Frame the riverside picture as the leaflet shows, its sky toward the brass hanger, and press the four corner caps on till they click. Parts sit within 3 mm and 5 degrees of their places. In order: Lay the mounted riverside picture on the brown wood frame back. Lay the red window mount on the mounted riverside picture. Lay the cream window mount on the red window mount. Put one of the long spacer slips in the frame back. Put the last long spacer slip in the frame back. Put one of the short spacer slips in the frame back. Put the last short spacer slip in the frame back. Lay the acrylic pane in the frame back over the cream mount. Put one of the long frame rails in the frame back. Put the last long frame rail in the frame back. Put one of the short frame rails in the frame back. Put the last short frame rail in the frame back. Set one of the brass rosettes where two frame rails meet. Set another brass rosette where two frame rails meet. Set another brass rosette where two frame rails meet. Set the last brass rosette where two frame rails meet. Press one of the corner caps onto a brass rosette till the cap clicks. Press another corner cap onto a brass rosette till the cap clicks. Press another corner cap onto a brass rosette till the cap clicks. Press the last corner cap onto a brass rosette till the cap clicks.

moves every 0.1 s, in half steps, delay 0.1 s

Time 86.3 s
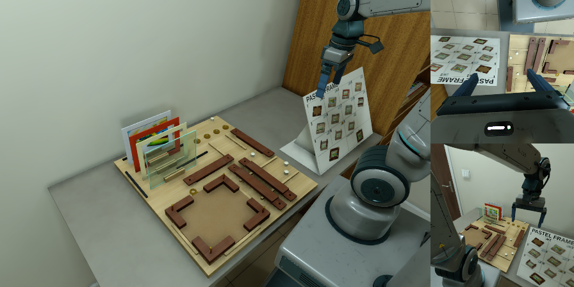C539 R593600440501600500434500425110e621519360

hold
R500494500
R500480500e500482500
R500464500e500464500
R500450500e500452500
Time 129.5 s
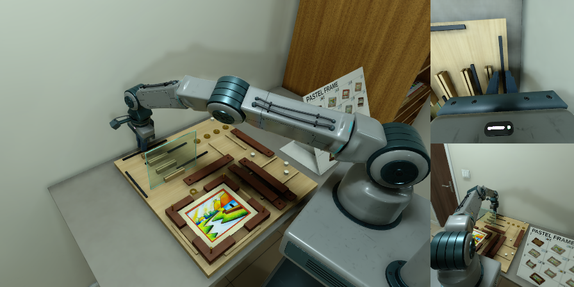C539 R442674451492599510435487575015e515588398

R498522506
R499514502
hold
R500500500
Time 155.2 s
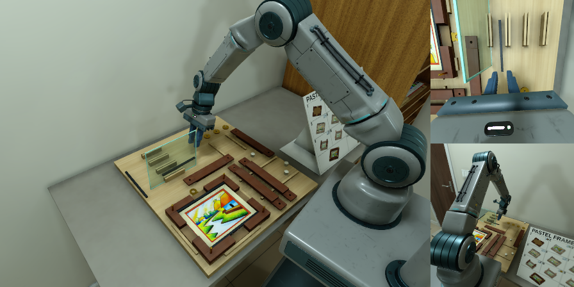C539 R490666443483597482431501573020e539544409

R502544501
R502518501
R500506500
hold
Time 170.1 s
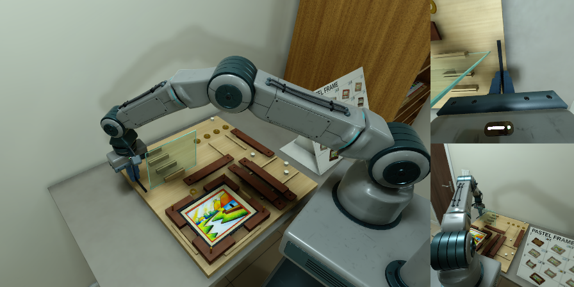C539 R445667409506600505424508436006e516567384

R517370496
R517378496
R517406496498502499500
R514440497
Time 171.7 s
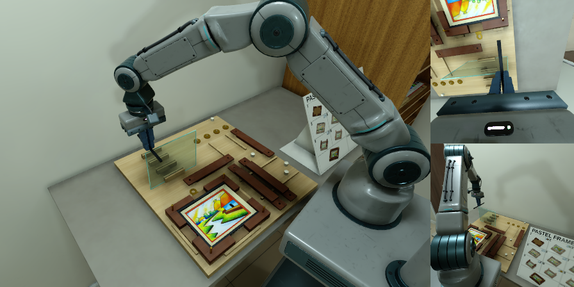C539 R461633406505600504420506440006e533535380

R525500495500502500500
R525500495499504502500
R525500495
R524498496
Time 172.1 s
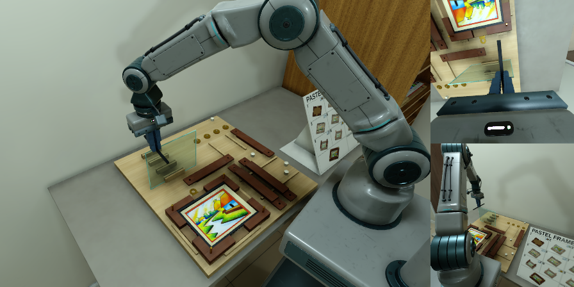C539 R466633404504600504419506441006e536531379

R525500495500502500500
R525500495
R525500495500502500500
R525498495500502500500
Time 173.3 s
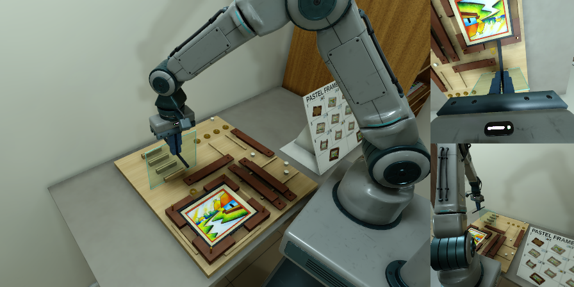C539 R481633401503600502417504445006e546522377

R539522492499504502500
R561544487499506502500
R583564482499508502500
R597576479499510502500
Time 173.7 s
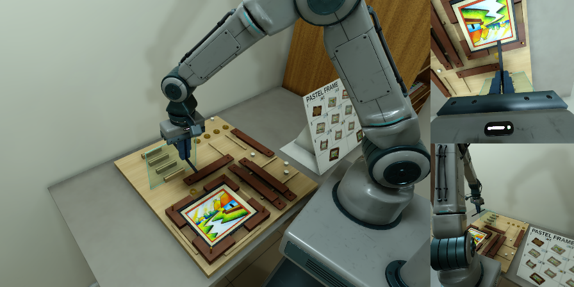C539 R491640399502600502415503448006e549520376

R604582479499510502500
R605584478499510502500
R602582478499510502500
R597578479499508502500
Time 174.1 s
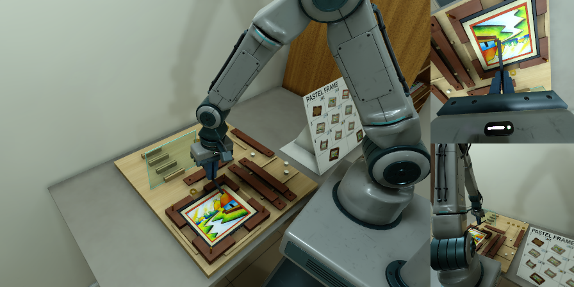C539 R509654395501600501412501453006e550519377

R577566483497506501500
R549552491498504499500
R519532496
R506514499
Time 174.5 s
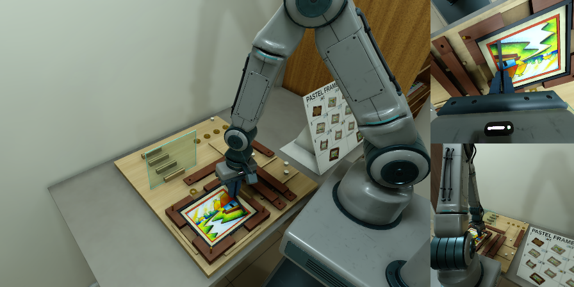C539 R525668392501600500409501458006e544525383

hold
hold
hold
hold
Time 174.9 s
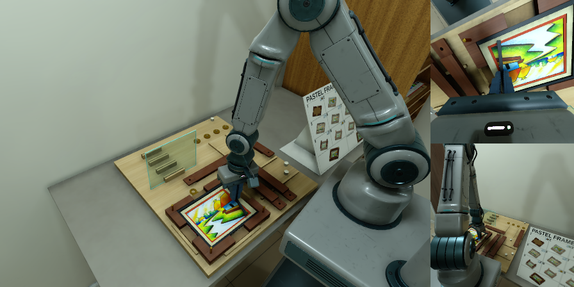C539 R526669391501600500409501458006e544525383

R501506498501502503500
R502514497
R502518497
R501516498500498500500
R503510502500494500500
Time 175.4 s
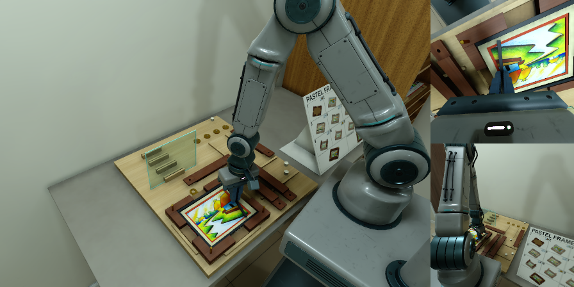C539 R526672391500600500409500459006e542527384

R506504506500488500500
R511502509500480500500
R514502511500474500500
R514500511500474500500
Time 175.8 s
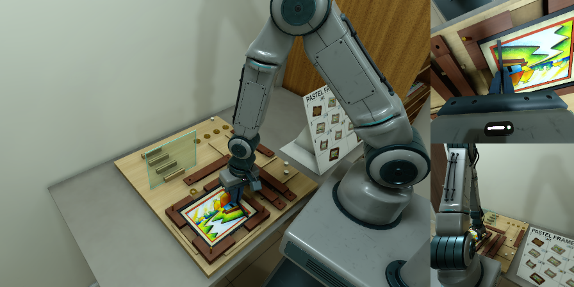C539 R527673392500600500413500451006e542528386

R513500513500476500500
R511502509500480500500
R509502508500486500500
hold
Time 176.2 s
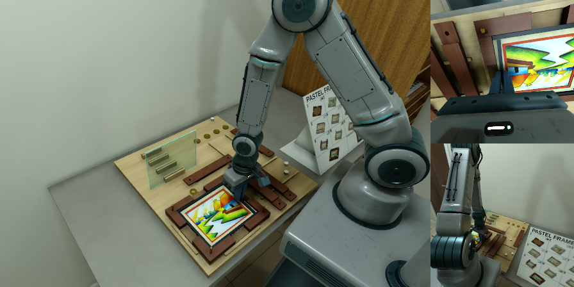C539 R529673394500600499422499437006e543528389

hold
hold
R502502501500500500539
hold
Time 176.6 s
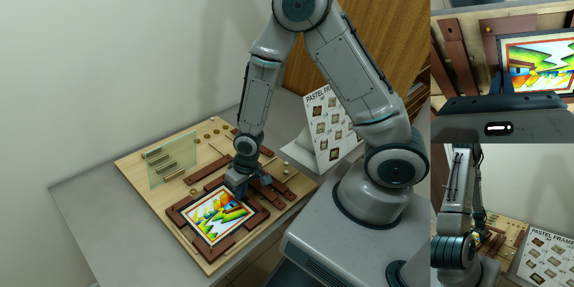C539 R530673394500600499424499435006e544528390

hold
hold
R500492500
R499478502500502500500
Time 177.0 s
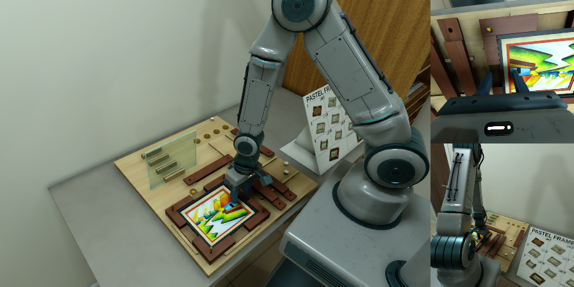C539 R530673395500600499424499435045e544528390

R496468502500504500500
R493468503500508500500
R484468506500512500500
R474462511500520500500
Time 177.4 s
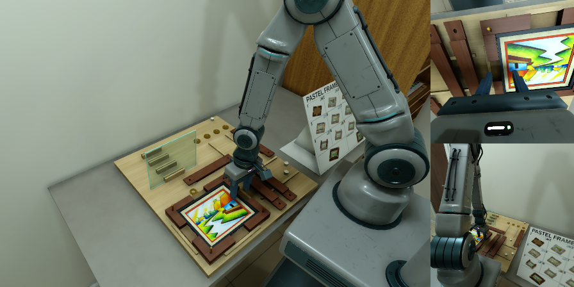C539 R529668395500600499422499438045e548524388

R470458514500524500500
R470460514500526500500
R472468513500524500500
R470474514500524500500
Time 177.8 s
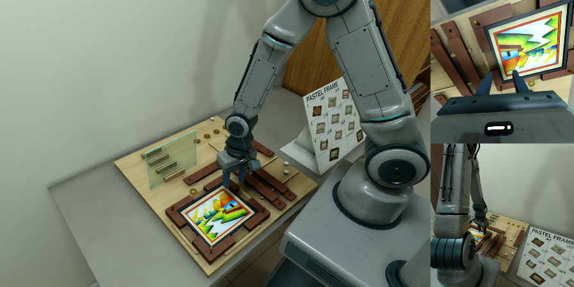C539 R523660398500600500413499451045e552519385

R459470519500532500500
R439456527500550500500
R422442535500564500500
R411436538498572499500
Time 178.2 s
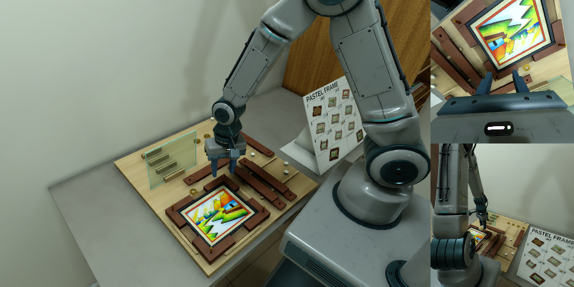C539 R513652402500600500403500478045e553518382

R409434541498574499500
R409434541500574500500
R413438539500572500500
R418444535500568500500
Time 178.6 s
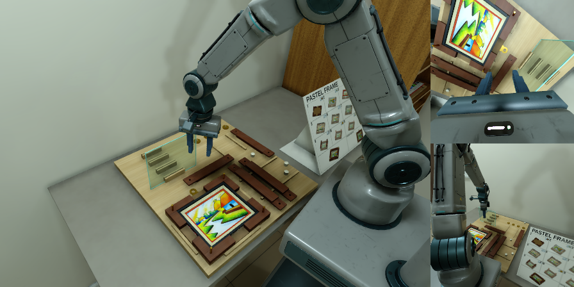C539 R495639410500600500404500529045e550519377

R435456530500554500500
R456470519500536500500
R470482514500526500500
R466490516500528500500
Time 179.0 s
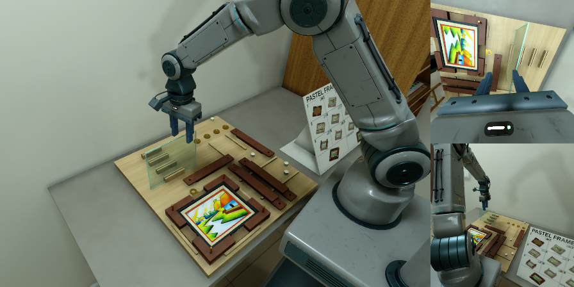C539 R483631416501600499419501559045e544523375

R465496518500530500500
R469500515500524500500
R479506510502518501500
R488516507502510501500
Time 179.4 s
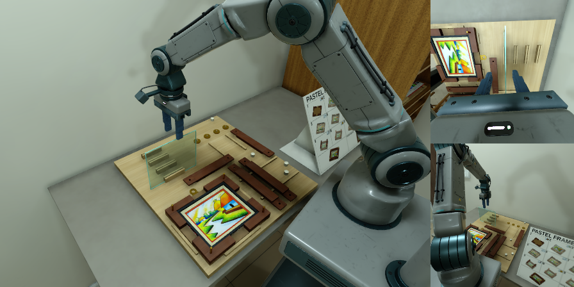C539 R476630419501600500433501574045e539528375

R494520501500506500500
R497512501
hold
hold
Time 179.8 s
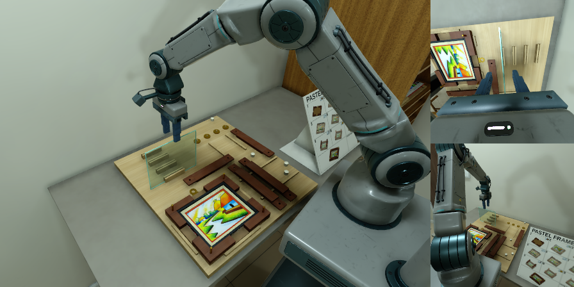C539 R475633419501600500435501576045e537530376

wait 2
R499516502
R499532502
R501544503
R501538503
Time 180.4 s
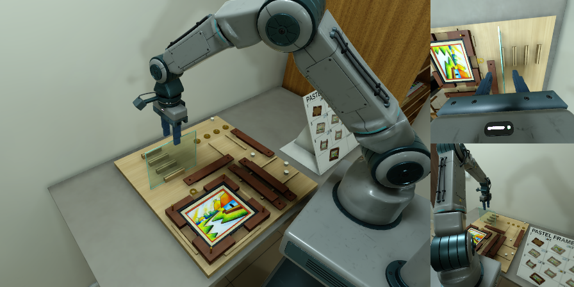C539 R475638419501600500435501576045e535532376

R501524503502500501500
hold
hold
hold
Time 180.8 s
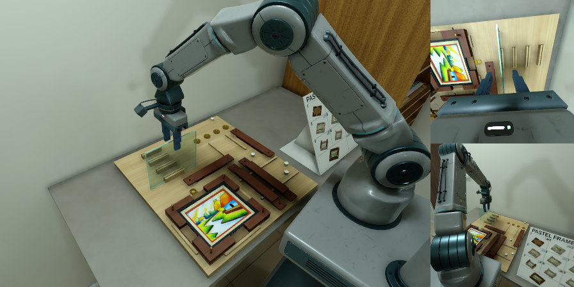C539 R475641420500600500435500576045e534533377

hold
R500500500500500500460
R501500498500500500460
R500500500500500500464
hold
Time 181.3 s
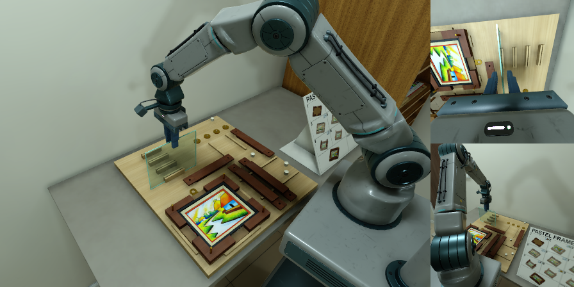C539 R475641420500600500435500576006e534533377

R500492500
R500478500
R502456497
R506436494498500499500
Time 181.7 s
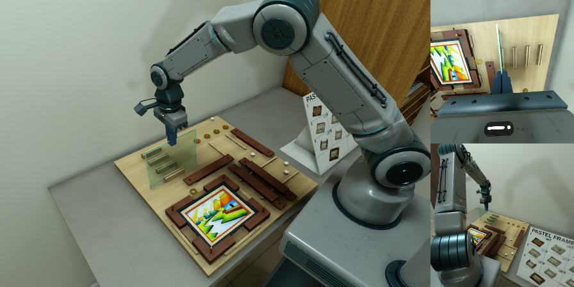C539 R475639420500600500435500576001e536531376

R509436489497500498500
R513454487497500498500
R518470480496500495500
R526474471493500493500
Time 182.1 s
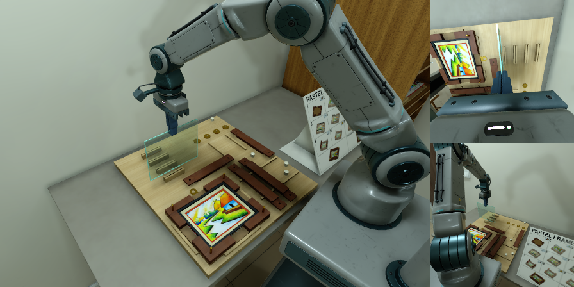C539 R477628418501600499435502576001e539527375

R541472455487500491500
R563474436482500488500
R580484421478502486500
R589500415475502486500
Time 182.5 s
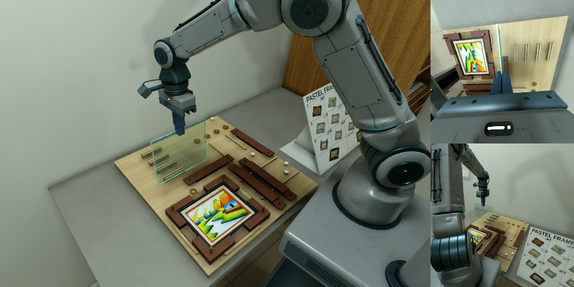C539 R487623407509599489435514575001e548520372

R594512413474502485500
R594518413473502487500
R588526419474502488500e523486491
R575540432479502489500e506496494
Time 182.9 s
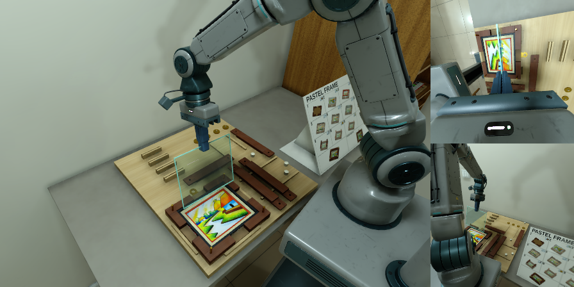C539 R503624392516595474438531572001e554516371

R552546453485500490500
R525544476492500495500
R509530494
R501514498
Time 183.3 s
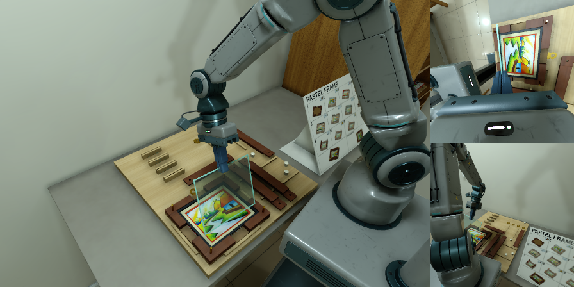C539 R515633382522590463441542569001e553516370

hold
hold
hold
hold
R504506493499500497500
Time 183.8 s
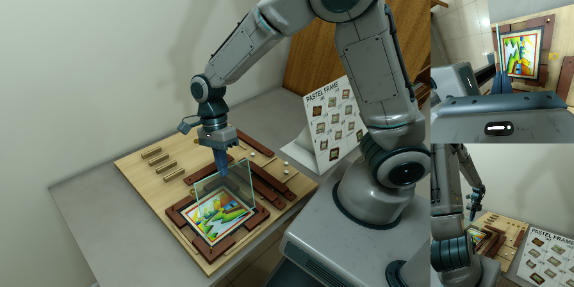C539 R515634381522590463441542569001e552517371

R507512485499498497500
R507516485
R505514492
R504510498
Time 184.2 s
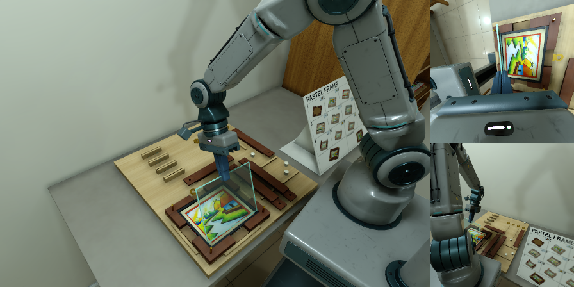C539 R516637379523590463441543568001e551518370

R503506499
R503502502
R505502503
R505502503500500500500
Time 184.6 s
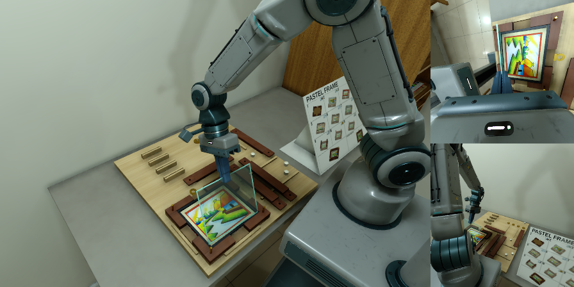C539 R516638379523590463441543568001e551518370

R503502499501500498500
R500504496504498498500
R499506494505496496500
R497506493505496496500
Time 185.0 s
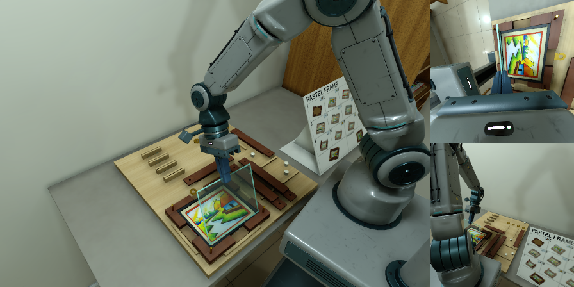C539 R516638378525590465441543568001e550518369

R497506493503496495500
R499506494503498495500
R500504493
R502504494
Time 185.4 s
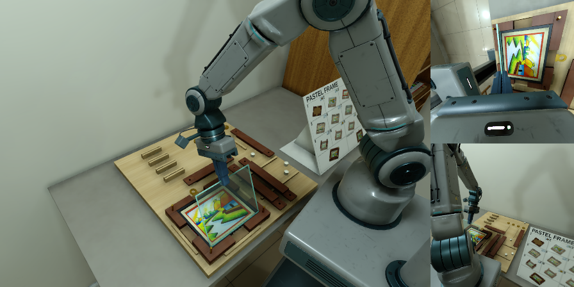C539 R516639377528590467441543568001e549519368

R503502492
R503502495500498500500
hold
R501502498500500500500
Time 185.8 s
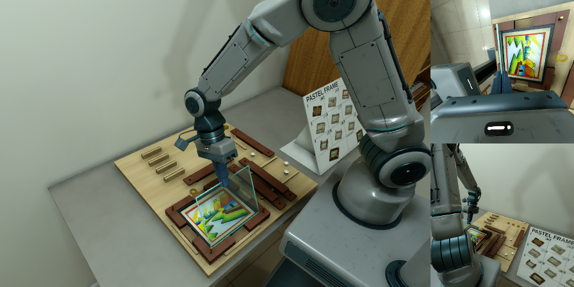C539 R516639376529590468441543568001e549519367

hold
hold
R500500500
hold
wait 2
